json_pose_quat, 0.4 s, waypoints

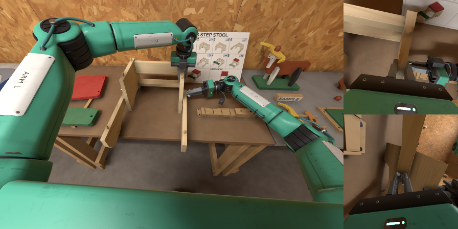R 665 -64 77, -10 96 -24, -40 19 90, 14. L 696 -13 164, 17 0 -99, -1 -100 0, 19. Base. Camera 132 4 537, 63 4 -77, 6 -100 0
{"right": {"position": [0.665, -0.064, 0.077], "rotation": [0.087, -0.190, 0.766, 0.608], "gripper": 0.014}, "left": {"position": [0.696, -0.013, 0.164], "rotation": [0.000, 0.996, -0.004, 0.086], "gripper": 0.019}, "base": [0.000, 0.000, 0.000]}

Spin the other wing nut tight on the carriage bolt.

{"right": {"position": [0.665, -0.063, 0.075], "rotation": [-0.115, -0.028, 0.763, 0.635], "gripper": 0.001}, "left": {"position": [0.695, -0.013, 0.160], "rotation": [-0.002, 0.996, -0.005, 0.084], "gripper": 0.000}}
